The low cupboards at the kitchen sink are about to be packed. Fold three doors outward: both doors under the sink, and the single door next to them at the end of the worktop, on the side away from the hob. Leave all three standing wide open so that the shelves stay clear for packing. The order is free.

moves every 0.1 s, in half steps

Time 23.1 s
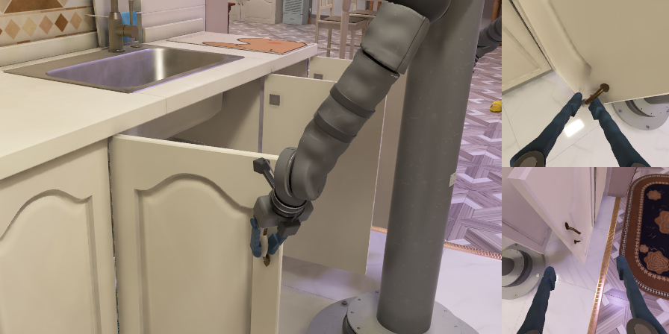C521 R667630777443582504507500600124e703535701 L508646511479584551592499539015e562518481

L431502390499512503500
L437502409498510501500
L452502437498508501500
L466502462498504501512
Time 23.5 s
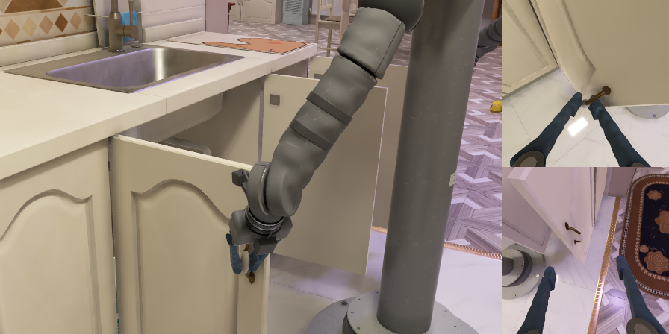C521 R667630777444582504507500600124e703535701 L500646497483584552594499533015e554522485

hold
hold
hold
hold
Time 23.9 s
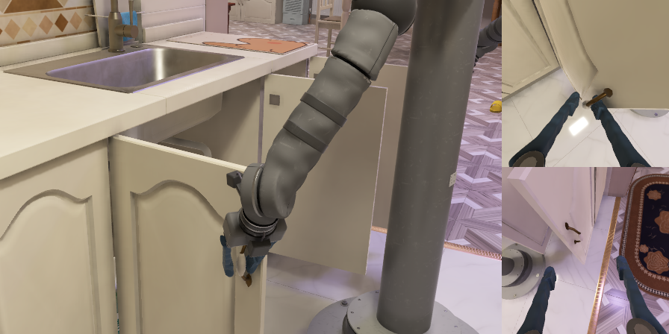C521 R667630777444582504507500600124e703535701 L498646495483584552595500532027e551523486

hold
hold
hold
L504498491
L506496478
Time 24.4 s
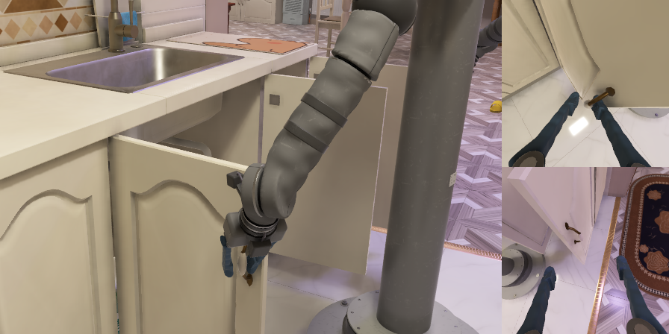C521 R667630777444582504507500600124e703535701 L498646495482584552594500533027e552524486

L515488453
L523478433
L529462416
L529446411501500502503
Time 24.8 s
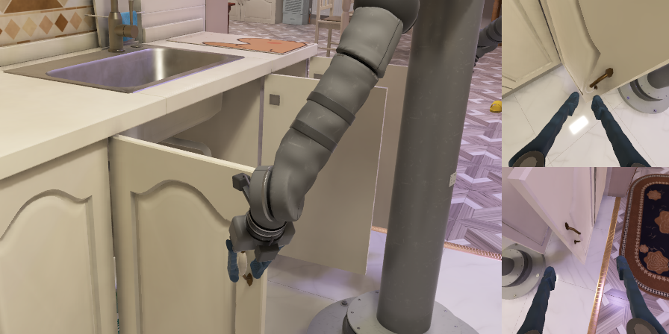C521 R667630777444582504507500600124e703535701 L501643486482584552594500533027e552522485

L528436414
L525432425500500500540
L520444444500500500540
L512460464500500500540
